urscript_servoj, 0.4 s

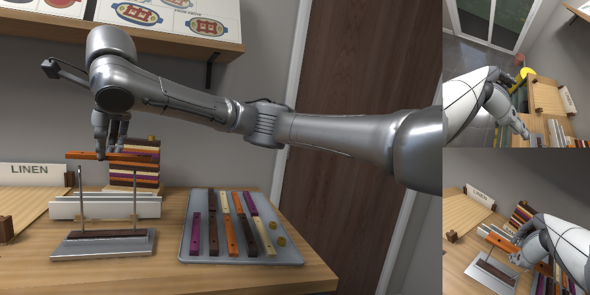R joints 79 38 -60 105 47 -105 105, 713 -70 247, 12 11 -99, 86 -51 5, 19, tips 16 32 134, 25 67 135, 7 68 134, -11 66 131. L joints 93 82 -59 125 -108 88 -22, 575 231 370, 64 -49 -59, -36 -87 34, 104, tips 9 10 133, 25 -112 135, 7 -113 135, -11 -113 131. Torso joints 716. Base. Camera 195 90 386, 66 -72 -21, -72 -69 9
servoj([1.3747, 0.6571, -1.0444, 1.8293, 0.8190, -1.8401, 1.8401]) # right
rq_move(209) # right
set_thumb([0.016, 0.032, 0.134]) # right
set_index([0.025, 0.067, 0.135]) # right
set_middle([0.007, 0.068, 0.134]) # right
set_ring([-0.011, 0.066, 0.131]) # right
servoj([1.6181, 1.4345, -1.0316, 2.1795, -1.8846, 1.5365, -0.3921]) # left
rq_move(0) # left
set_thumb([0.009, 0.010, 0.133]) # left
set_index([0.025, -0.112, 0.135]) # left
set_middle([0.007, -0.113, 0.135]) # left
set_ring([-0.011, -0.113, 0.131]) # left
set_torso([0.716])
set_base([0.000, 0.000, 0.0000])

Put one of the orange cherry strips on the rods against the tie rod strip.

servoj([1.4094, 0.6573, -1.1114, 1.8157, 0.8496, -1.8099, 1.9048]) # right
rq_move(245) # right
set_thumb([0.017, 0.054, 0.127]) # right
set_index([0.023, 0.055, 0.131]) # right
set_middle([0.006, 0.064, 0.133]) # right
set_ring([-0.011, 0.062, 0.130]) # right
servoj([1.6165, 1.4362, -1.0315, 2.1804, -1.8844, 1.5338, -0.3927]) # left
set_base([0.000, 0.000, 0.0002])
